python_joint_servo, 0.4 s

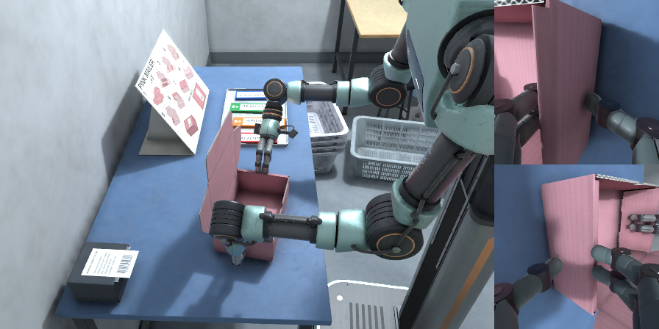R joints 2 9 84 57 -85 -91, 437 -126 74, 6 73 -68, 4 68 74, 28, tips 0 -23 145, 12 23 147, -12 23 147. L joints 8 0 80 27 -91 -94, 452 131 38, -3 -45 -89, 7 89 -45, 20, tips 0 16 143, 12 -21 146, -12 -21 147. Torso joints 828. Base. Camera 312 783 877, 14 -75 -65, -99 -17 -2
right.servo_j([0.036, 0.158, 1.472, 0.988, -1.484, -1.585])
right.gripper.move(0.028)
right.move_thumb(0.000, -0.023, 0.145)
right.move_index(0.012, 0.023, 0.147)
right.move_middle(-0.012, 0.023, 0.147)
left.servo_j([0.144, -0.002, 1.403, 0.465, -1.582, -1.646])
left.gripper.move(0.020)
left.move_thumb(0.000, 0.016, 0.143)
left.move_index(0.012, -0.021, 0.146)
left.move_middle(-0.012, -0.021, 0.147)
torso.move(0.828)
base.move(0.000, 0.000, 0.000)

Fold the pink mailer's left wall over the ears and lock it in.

right.servo_j([0.037, 0.149, 1.455, 0.953, -1.479, -1.586])
right.gripper.move(0.014)
right.move_index(0.012, 0.009, 0.144)
right.move_middle(-0.012, 0.009, 0.143)
left.servo_j([0.149, 0.004, 1.400, 0.471, -1.585, -1.645])
left.gripper.move(0.000)
left.move_thumb(0.000, 0.003, 0.139)
left.move_index(0.012, -0.004, 0.140)
left.move_middle(-0.012, -0.002, 0.140)
